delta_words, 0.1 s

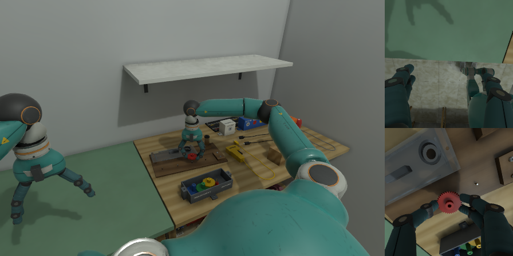R 7 563 771, 1 100 0, 100 -1 -4, 37, tips 0 -27 145, 12 27 146, -12 25 146. L -318 396 347, 0 100 0, 89 0 46, 126, tips 0 75 145, 12 -74 147, -12 -74 147. Base. Camera 617, 1 48 88, 100 -2 0

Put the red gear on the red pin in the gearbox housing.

R up 8 tipaway 0 close 15t500509498i500491498m500494498 L right 0 B500500500
